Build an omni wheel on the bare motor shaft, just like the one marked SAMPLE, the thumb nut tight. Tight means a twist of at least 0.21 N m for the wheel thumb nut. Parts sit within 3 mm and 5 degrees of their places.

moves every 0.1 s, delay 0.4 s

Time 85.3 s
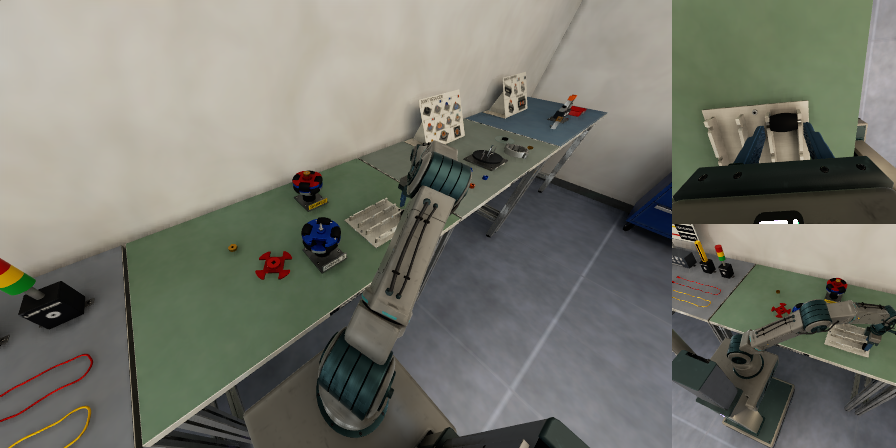C543 R573645425500600500559500419054e550561345

R500511500
R500507500
hold
hold
R500499500500500500476
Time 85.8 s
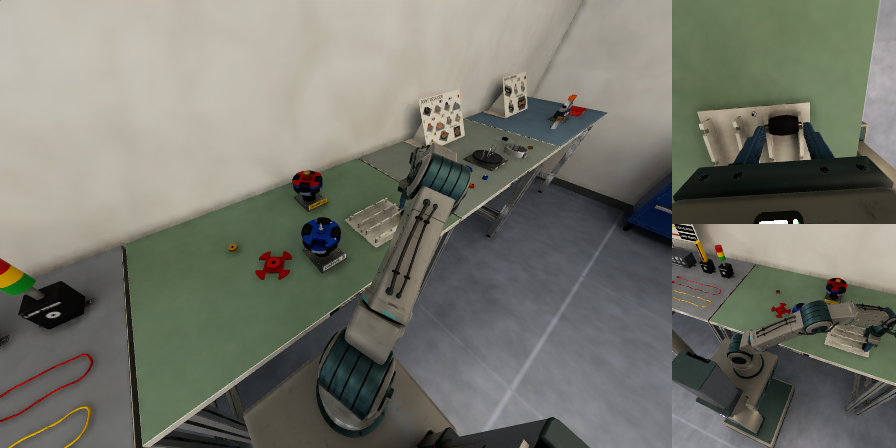C543 R573649425500600500560500420054e551562345

hold
hold
hold
hold
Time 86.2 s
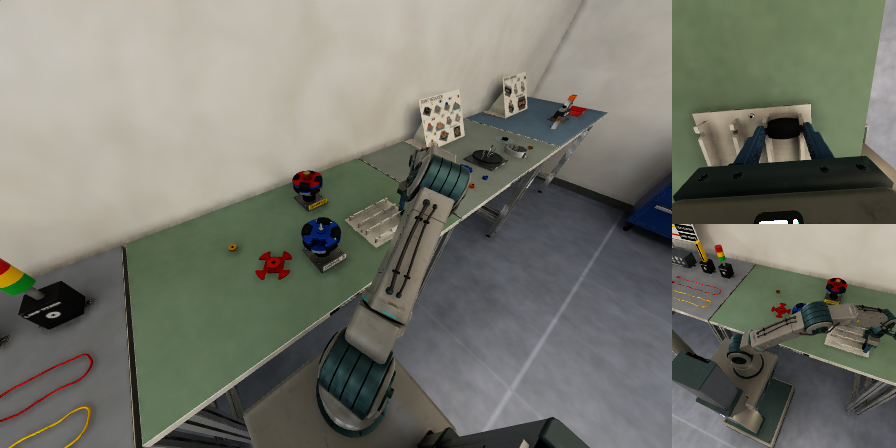C543 R573650425500600500560500420054e551562346

hold
R500493500
R498484499
R491474495500499500500
R482469489500498500500
R470472480500494500500
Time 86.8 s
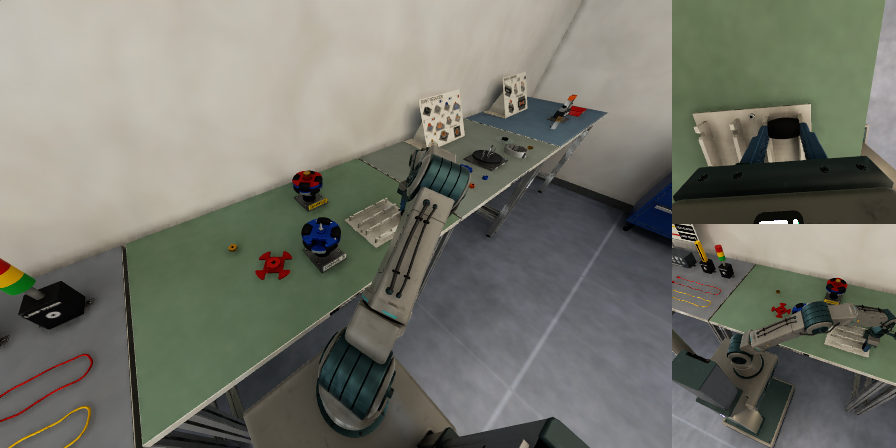C543 R573650425500600500560500420043e551562346

R460478473500491500500e484466473
R455482470500489500500e483467471
R455483470499488500500
R454484470499487501500
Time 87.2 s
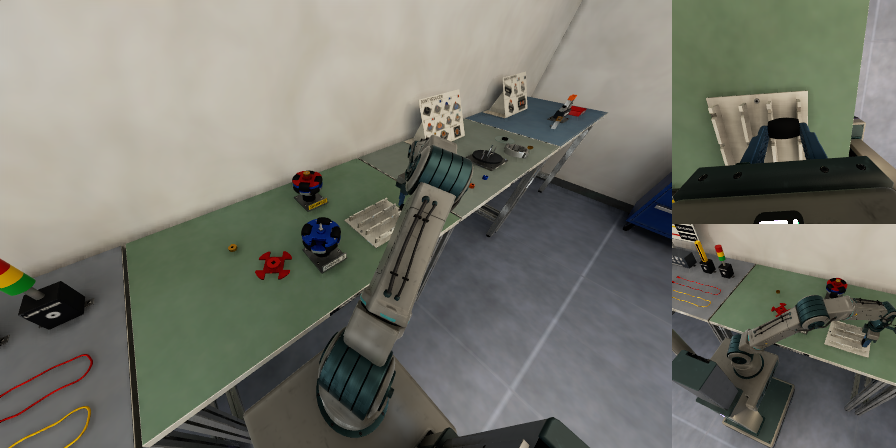C543 R568640422500600500562500421043e548556342

R453484470500488501500
R454483469500488500500
R454483469499488500500
R454484470499488500500
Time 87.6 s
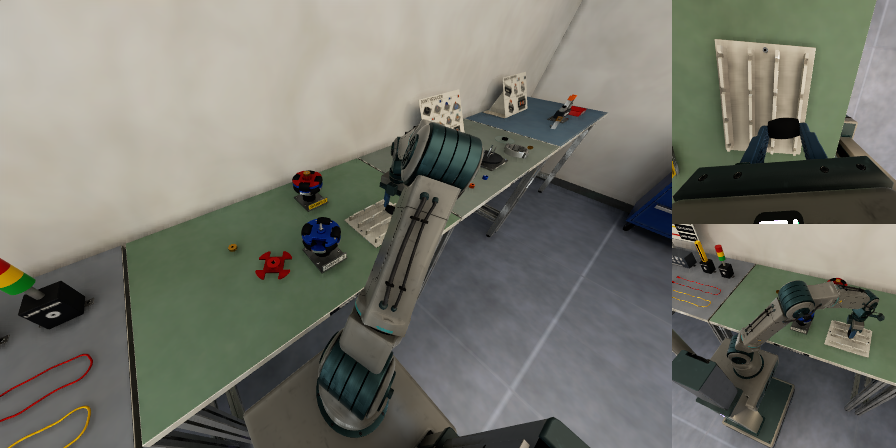C543 R550632410500600500574500433043e541542331

R454484470499488501500e480484471
R454483470500487501500e480485471
R455484470500488500500e478487471
R454484470500488500500
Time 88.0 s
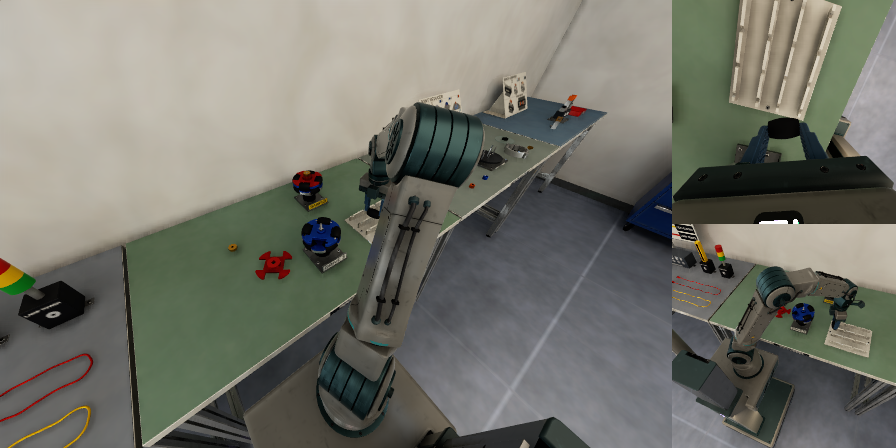C543 R531625397500600500584500446043e530532318

R453485470499488500500
R453487469499488501500
R455493470500488501500
R461507474500489500500
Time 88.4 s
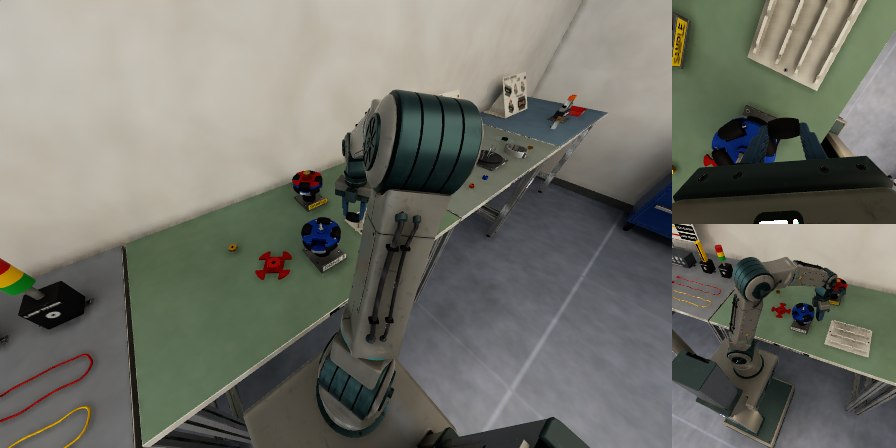C543 R512619385501600501593500462043e521525306

R469521480500490500500
R482524489499494500500
R493519495499497501500
R499510499500499501500
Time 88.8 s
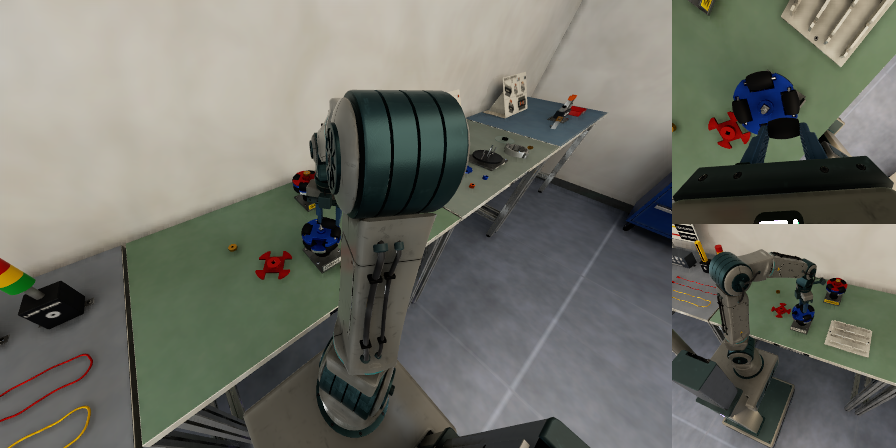C543 R493615372500600501598500479043e511522294

hold
hold
hold
R500500500
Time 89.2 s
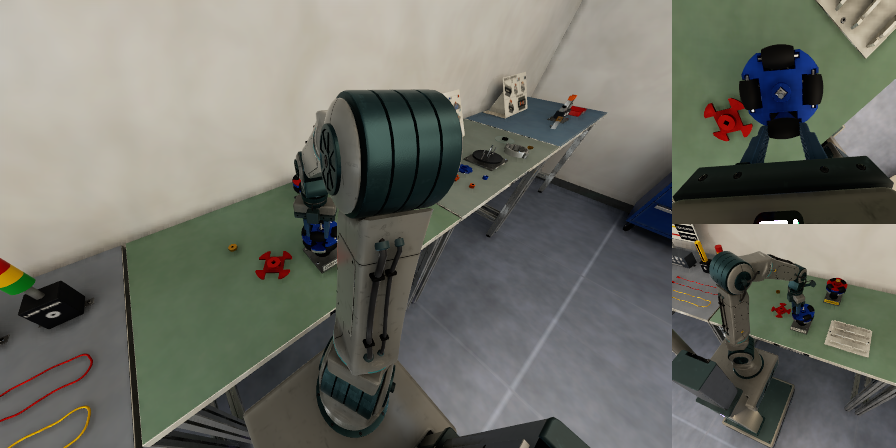C543 R486624367500600499599500487043e510522295

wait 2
R500503500
R500507499
R500510499
R500510500
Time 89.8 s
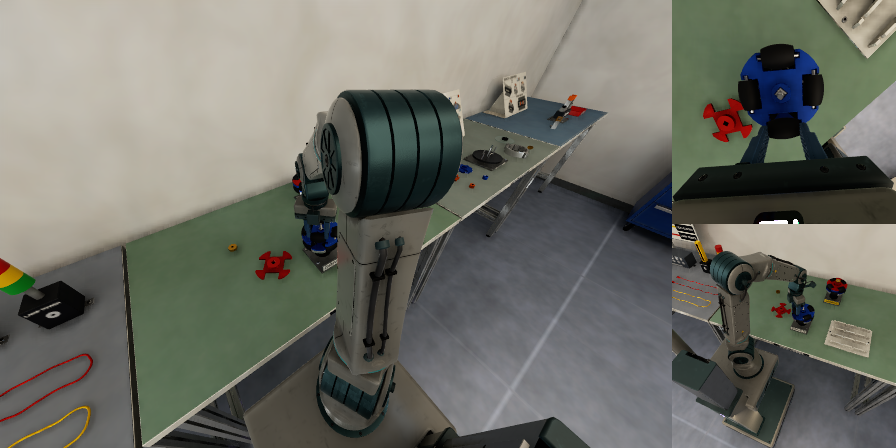C543 R486624368500600500599500487043e511522295

R500510500
R500509500
R500506500
hold
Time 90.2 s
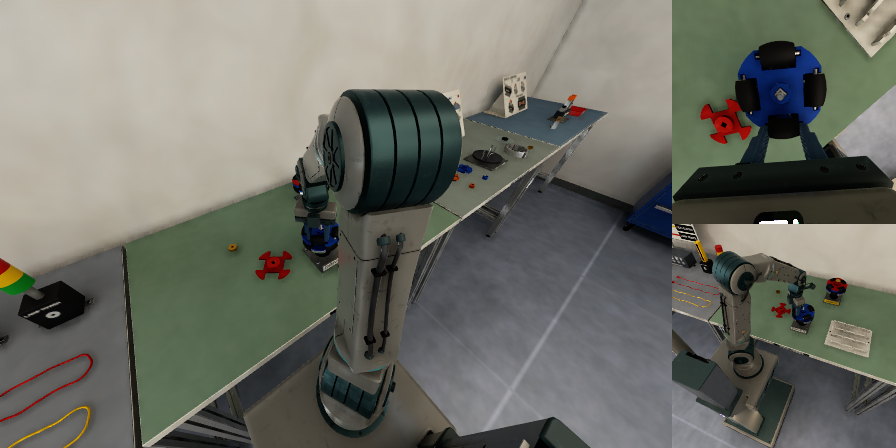C543 R486627367500600500599500487043e511522297

hold
hold
R500500500500500500511
hold
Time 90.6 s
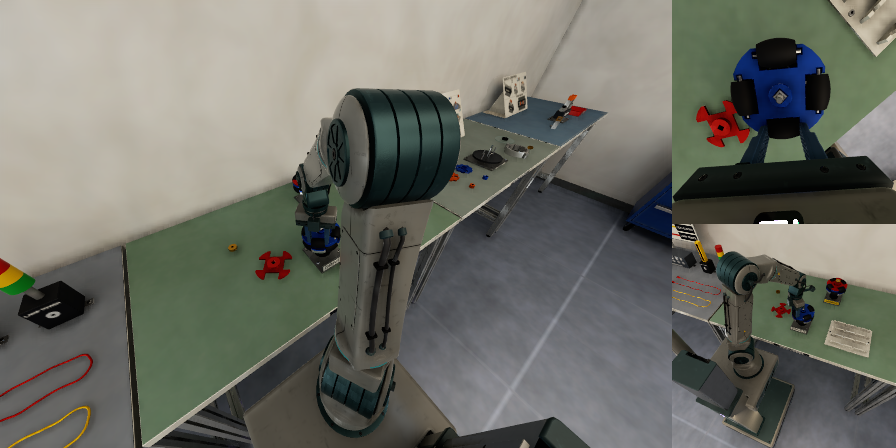C543 R486630367500600500599500487043e512523299

hold
hold
hold
hold
R500493500
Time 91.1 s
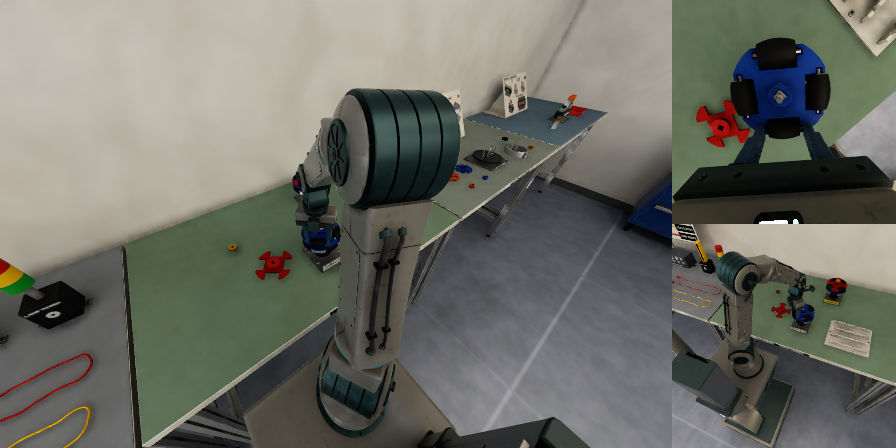C543 R486630367500600500599500487054e512523299

R498486500
R487483499500497500500
R474485498500493500500
R465492498500487500500
R462499498500483500500
R461506498500481500500e503505522
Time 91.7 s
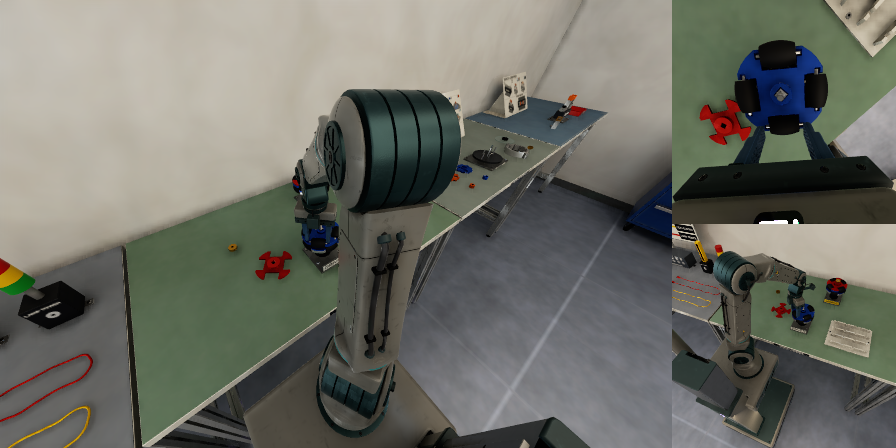C543 R486627367500600500599500487054e511522297

R462509498500481500506
R467517498500481500500
R471525498500481500500
R474531498500481500500
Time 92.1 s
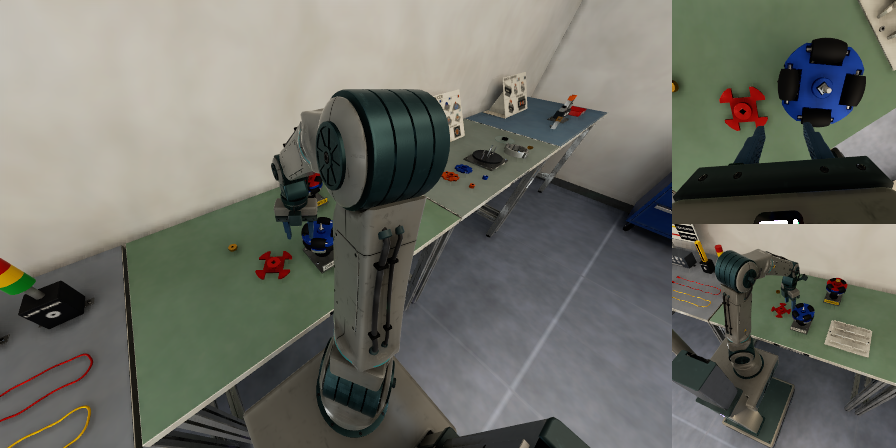C543 R471624366500600500600500507054e510523299

R476532498500481501500
R478532498500482501500
R481531499500485500500
R487526499500490500500
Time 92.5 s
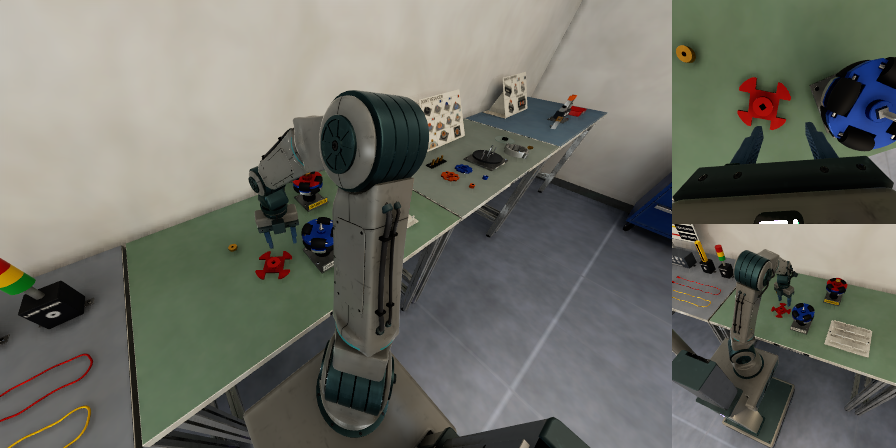C543 R458632366501600500594500534060e510526311

R494519499e497509516
R499510499
hold
hold
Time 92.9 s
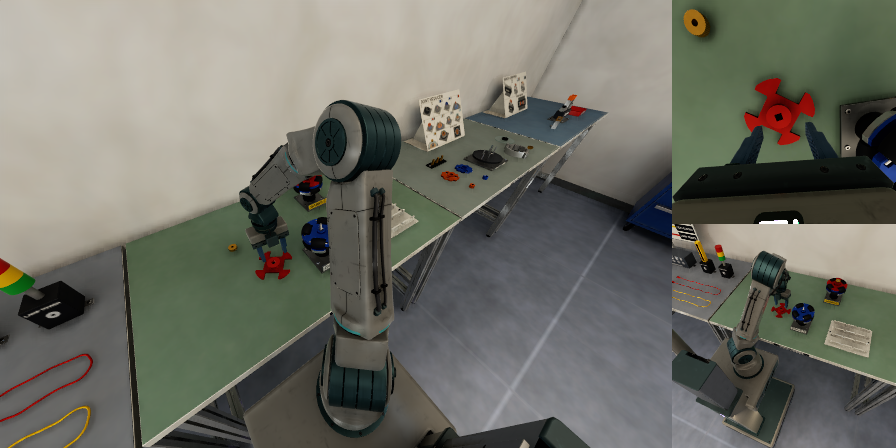C543 R449646365500600500583500555060e507533325

hold
hold
R499507501
R497513501
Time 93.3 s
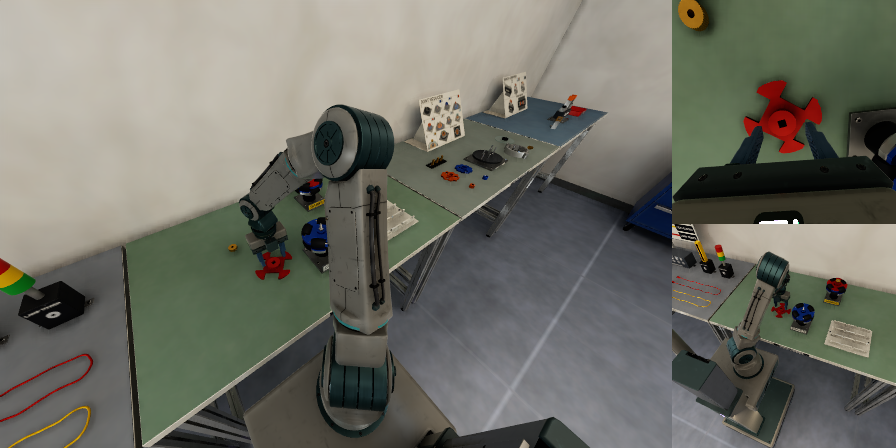C543 R449649365500600500582500557060e506535329

R497516501
R498515501
R500510500
hold
hold
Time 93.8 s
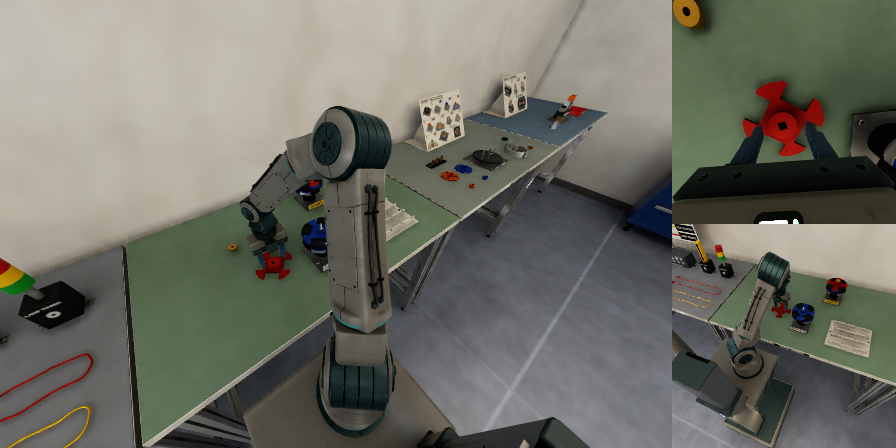C543 R448652365500600500582500557060e505536331

R500500500500500500472
hold
hold
hold
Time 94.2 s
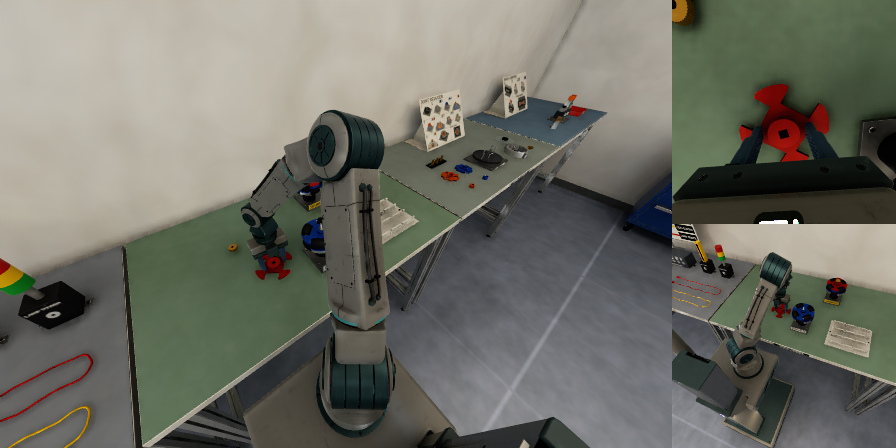C543 R448656366500600500582500557060e504538333

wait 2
R500493500
R501485501
R504472502
R507461502500502500500
